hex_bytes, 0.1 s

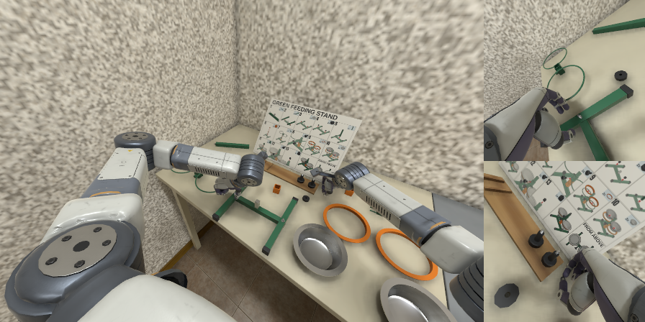R 352 557 476, 0 100 0, 26 0 97, 0, tips 18 35 107, 19 56 108, 7 43 70, -10 41 62, -21 39 56. L -43 508 425, 4 100 5, 82 0 -57, 38, tips 15 -20 124, 24 -73 125, 7 -74 125, -10 -40 66, -22 -39 59. Base. Head 36 39. Camera 1413, 0 63 78, 100 0 0

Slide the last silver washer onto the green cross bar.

8018017D8800800800FFF8008008008008008008008008008008008008008008008008008008008008009A1800800800800800800800800800800800800800800800800800800800800
